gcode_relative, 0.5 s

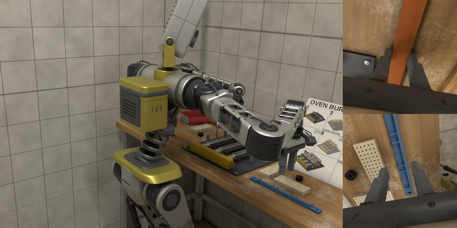R 244 -411 92, 0 0 -100, -100 1 0, 39. L 568 114 13, 0 0 -100, 100 0 0, 27. Base. Camera -728 -1010 602, 59 75 -29, 79 -61 3

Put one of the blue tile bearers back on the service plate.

T2 G91 G1 X-7.0 Y-9.0 Z25.4 A0.0 B0.0 C0.0 S0.0
